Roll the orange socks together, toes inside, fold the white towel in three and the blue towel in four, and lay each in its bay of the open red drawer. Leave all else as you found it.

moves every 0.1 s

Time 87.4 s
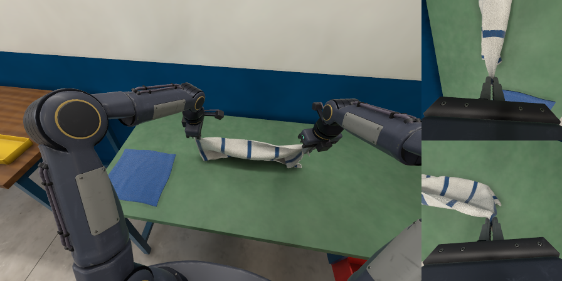C546 R588631358504597525599492512004e584543271 L487632378504597525484525404004e442547303

R488539464490500502500 L489538465491500502500
R489538463490500502500 L488537463491500501500
R488536462491500502500 L487535462491500501500
R487535459492500502500 L487534459491500502500
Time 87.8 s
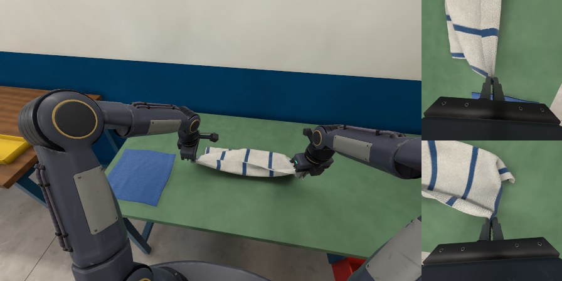C546 R583648343502599511599496513004e584544272 L482648362502599511484512402004e440547304

R487532458492500502500 L487531458492500502500
R486529456492500502500 L486529456492500501500
R487523458495499501500 L487523458
R488518458498498500500 L487518458498500500500
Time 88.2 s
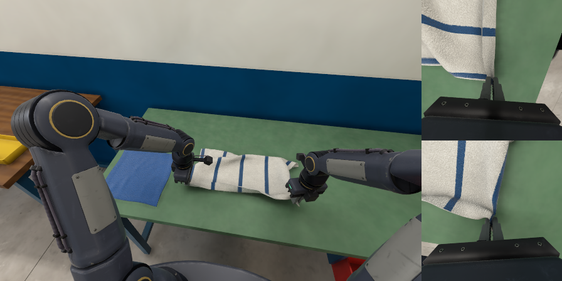C546 R578661324500600501599500514004e584543272 L476661344501600501484502401004e438547302

R489514459500497500500 L488514459
R490512462500496501536 L489512462499500500536
R494507476 L493506476
R498501492
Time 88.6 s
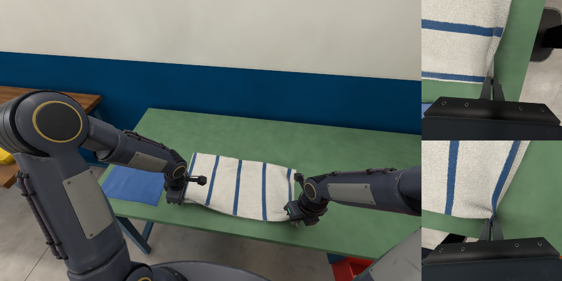C546 R574666310500600501598500518004e583541268 L472666330501600501484501401004e437544299

L500500498
hold
L500499499
R500496499 L499496499
